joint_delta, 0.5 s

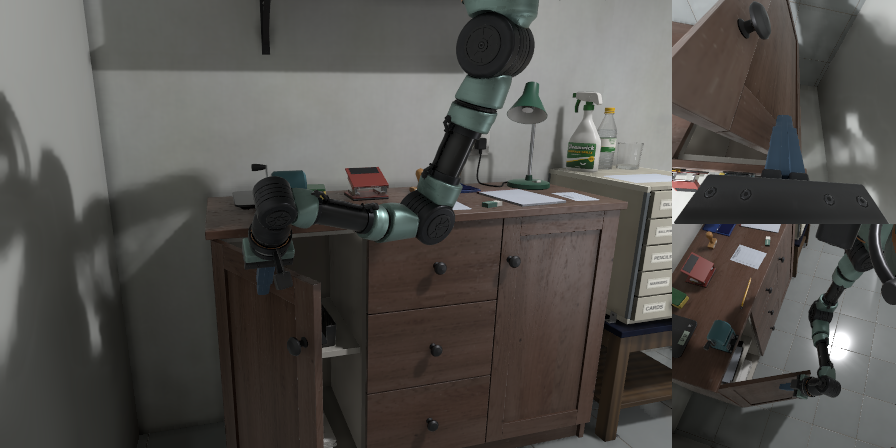R joints 11 17 -70 102 -24 -112 91, 413 172 308, 47 -40 -79, 66 75 0, 0. Torso joints 538. Camera -125 803 637, 50 -83 -25, -86 -51 -1

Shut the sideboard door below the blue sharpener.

R730258483610289636271500
